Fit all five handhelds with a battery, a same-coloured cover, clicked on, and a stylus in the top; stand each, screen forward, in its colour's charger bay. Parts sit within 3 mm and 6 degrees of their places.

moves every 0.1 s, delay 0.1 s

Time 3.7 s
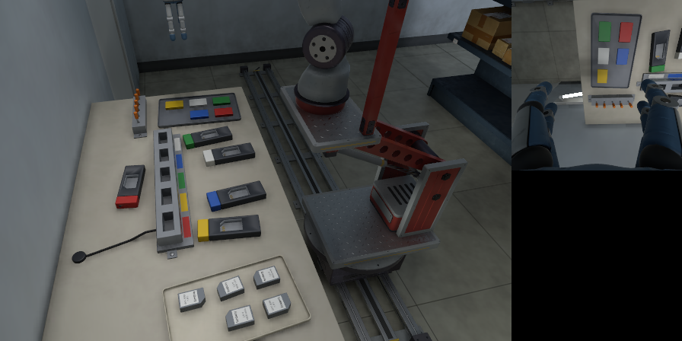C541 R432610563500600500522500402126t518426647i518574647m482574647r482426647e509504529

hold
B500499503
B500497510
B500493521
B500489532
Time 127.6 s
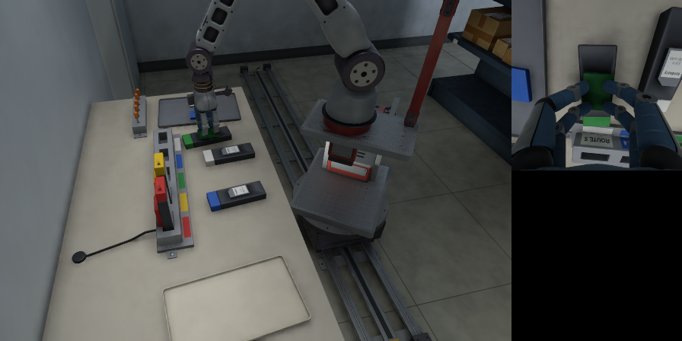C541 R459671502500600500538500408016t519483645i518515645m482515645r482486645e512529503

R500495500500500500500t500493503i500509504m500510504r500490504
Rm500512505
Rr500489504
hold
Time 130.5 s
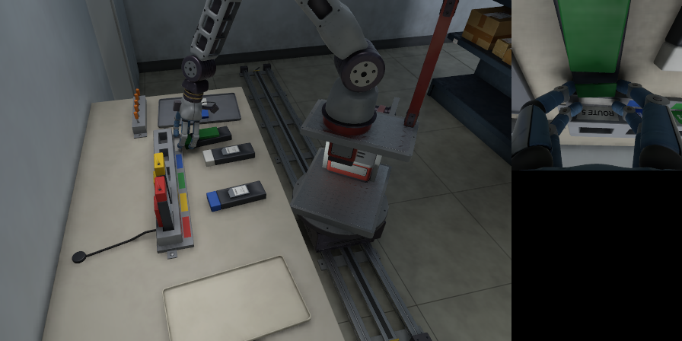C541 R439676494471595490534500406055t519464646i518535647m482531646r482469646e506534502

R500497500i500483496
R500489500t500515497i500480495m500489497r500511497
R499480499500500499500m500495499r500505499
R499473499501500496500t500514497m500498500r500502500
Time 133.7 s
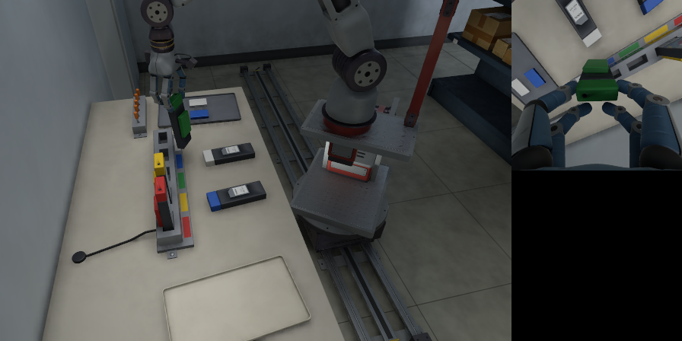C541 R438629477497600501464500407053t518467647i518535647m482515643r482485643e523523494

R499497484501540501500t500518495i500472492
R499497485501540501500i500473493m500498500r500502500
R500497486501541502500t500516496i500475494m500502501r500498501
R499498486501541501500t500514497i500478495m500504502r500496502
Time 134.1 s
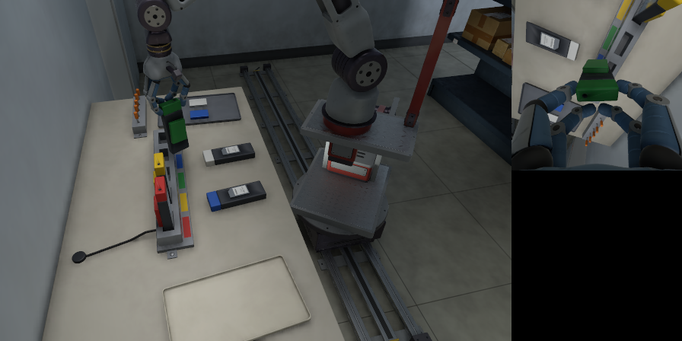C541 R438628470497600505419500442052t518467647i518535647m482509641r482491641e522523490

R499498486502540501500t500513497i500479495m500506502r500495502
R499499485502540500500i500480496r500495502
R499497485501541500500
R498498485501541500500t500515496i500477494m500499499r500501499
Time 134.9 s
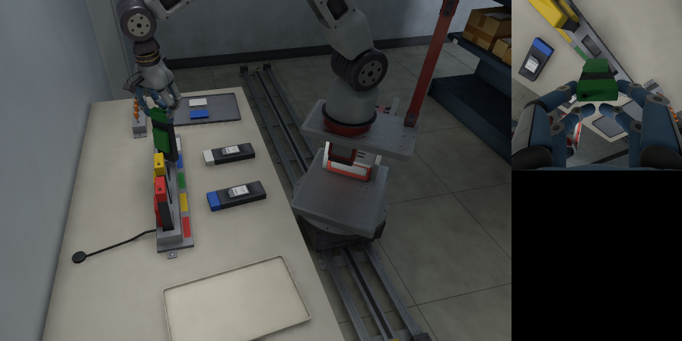C541 R437627458506599510415500553052t519467647i518535647m482509641r482491641e517529483

R498499483501540499500t500516496i500476494m500504502r500497501
R498500483501537499500t500514497i500479495m500507503r500494502
R498501484501533499500t500512498i500480496m500507503r500493503
R499502486500526499500i500481496r500494502
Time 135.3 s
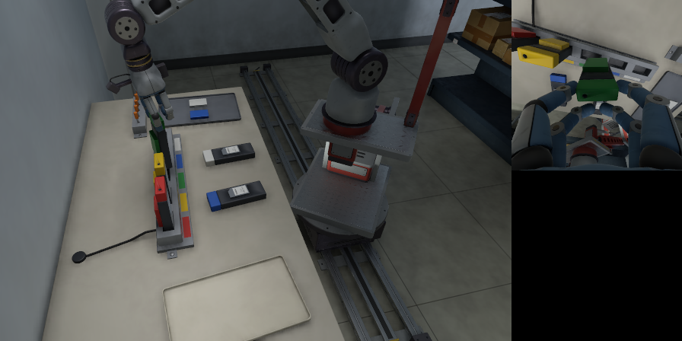C541 R437627451513599506456500590053t519467647i518535647m482513643r482488642e512532480

R500503489500518499500t500514497i500479495m500501500r500499500
R500504491500510499500t500516496i500476494m500497498r500503498
R500505493500504500500t500518496i500474493m500494498r500506498
R500504496t500519495i500472492m500494497r500506498
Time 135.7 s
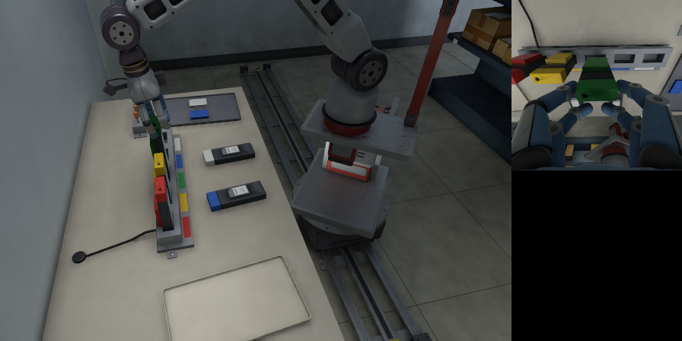C541 R437629446515599504478500597053t519467647i518535647m482514642r482487642e510535478

R500503499
Rt500516496i500475494m500501500r500499500
Rt500515497i500478495m500505502r500496502
Rt500514497i500480495m500506503r500494502
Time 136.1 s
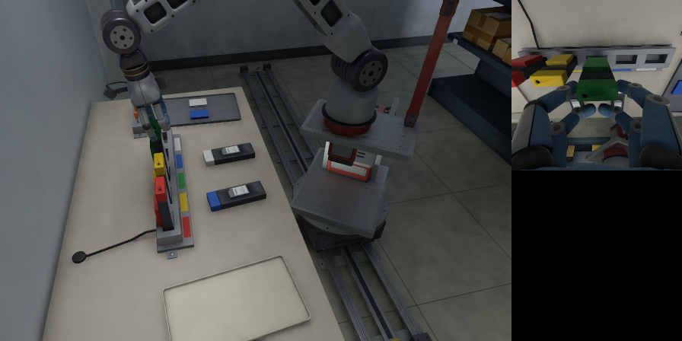C541 R437631445515599504478500598052t519467647i518535647m482510641r482490641e510535477

Rt500513497i500480496
R500500499t500514497i500479496m500501501r500498501
R499502499500501500500t500516496i500475494m500497499r500502499
R499505499t500517496i500473493m500495498r500505498
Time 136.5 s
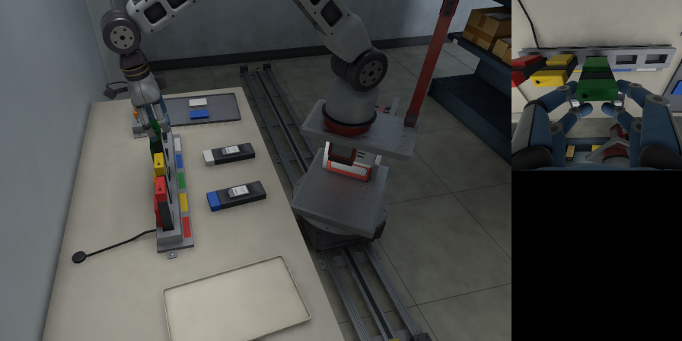C541 R437631445515599503478500598053t519467647i518535647m482514643r482485643e510535477

R499506500i500474493m500496498r500504498
R500507500t500516496i500476494m500499500r500501500
R500508500t500515496i500478494m500503501r500498501
R500510500t500514497i500479495m500504502r500496502
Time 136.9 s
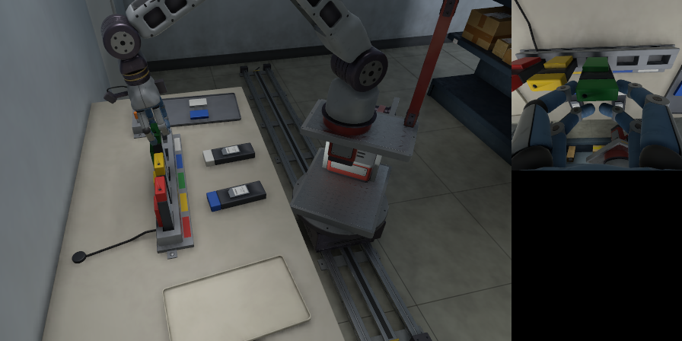C541 R437634445515599503479500598052t519467647i518535647m482511642r482489642e509536477

R501514500t500513497i500480495m500504501r500496501
R501516500
R501514500t500515497i500478495m500500499r500501500
R500509500t500517495i500474493m500495498r500505498
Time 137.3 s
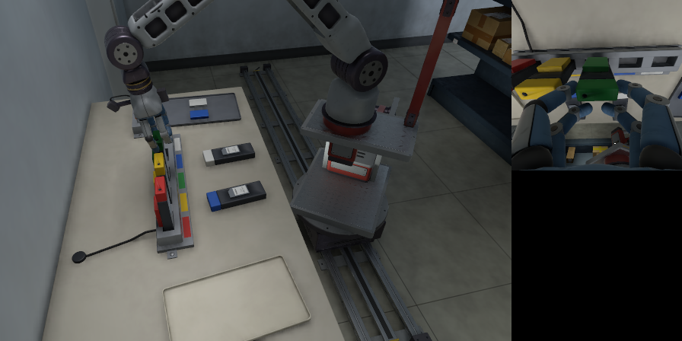C541 R437640445515599504479500598053t519467647i518535647m482515643r482485643e507538476

Rt500518495i500472492m500494498r500506498
Ri500473493
Ri500474493m500499500r500501500
Rt500516496i500476494m500502501r500498501
R500501500t500509498i500485497
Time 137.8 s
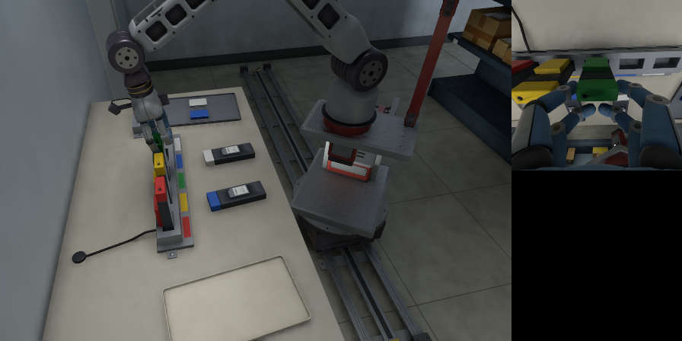C541 R437642445515599503479500598052t519467647i518535647m482510642r482490642e507538476

R500500500t500502500i500497500m500500499r500500499
Rt500499500i500501500m500499499r500501499
Rm500500499r500500499
Rt500499500m500501500r500499500
Ri500501500m500502501r500498501
Rt500496500i500504500m500504501r500496501
Rt500493499i500508499m500515503r500485503
R500497500t500491499i500509499m500523504r500477504
R500489500t500495500i500505500m500524504r500476504
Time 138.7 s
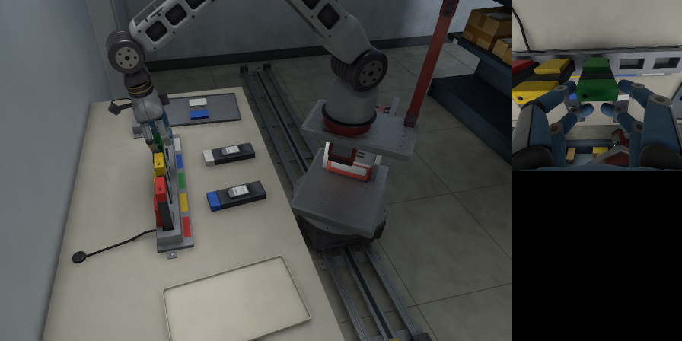C541 R437642445515599503479500598064t519461647i518541647m482515642r482485642e507538476

R500482504500496500500t500499500i500501500m500517502r500483502
R502481514500487501500i500498500m500509501r500491501
R503488526500476501500t500502500i500497500
R505501540499465502500t500502500i500497500m500502500r500498500
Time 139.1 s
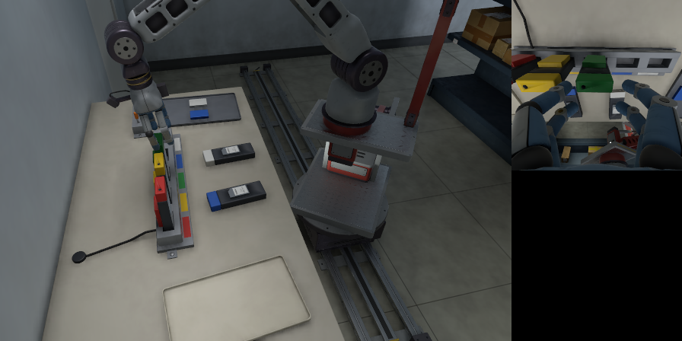C541 R437636448514599504471500596073t519457646i518545647m482539646r482461646e509536478

R506513548499458502500i500497500
R507516549499455502500m500501500r500499500
R506517545499454501500
R506516543498454501500
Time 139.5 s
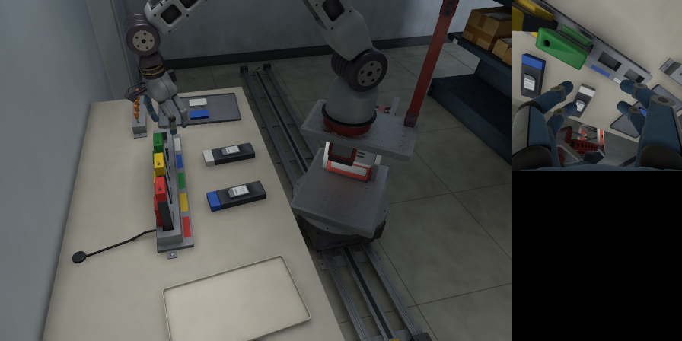C541 R439639466507599509424500565068t519458646i518542647m482540646r482460646e514530485

R505516542498455501500
R505515541498455500500
R505516540498454500500
R505515539498454500500
